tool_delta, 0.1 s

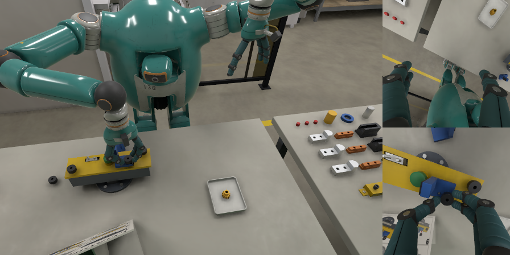R -183 583 454, 0 100 0, 85 0 52, 20, tips 0 -19 145, 12 19 146, -12 17 146. L 188 396 689, 0 100 -1, -81 -1 -59, 126, tips 0 75 145, 12 -74 147, -12 -74 147. Base. Camera 1548, 1 70 71, 100 -2 0

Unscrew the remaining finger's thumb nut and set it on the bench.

R500501500500500453481t500521490i500484494m500485494 L500500500
